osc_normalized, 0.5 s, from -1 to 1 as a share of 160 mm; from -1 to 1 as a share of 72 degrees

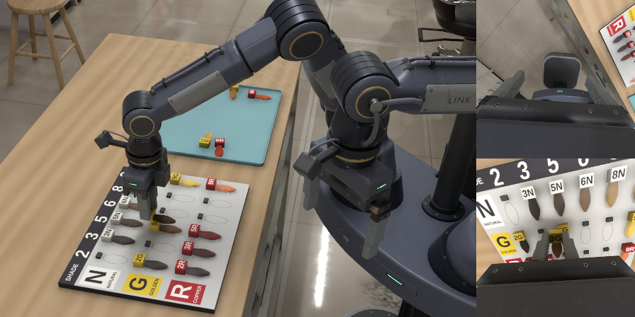R 514 -309 918, -1 0 -100, -79 -61 0, 23. L 432 109 1153, 0 0 -100, 0 -100 0, 110. Camera 952 540 1748, -49 -63 -59, -80 59 3

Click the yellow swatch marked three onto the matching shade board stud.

[0.121, 0.153, -0.130, -0.003, -0.002, 0.058, 1.00, 0.000, 0.000, 0.000, 0.000, 0.000, 0.000, -1.00]
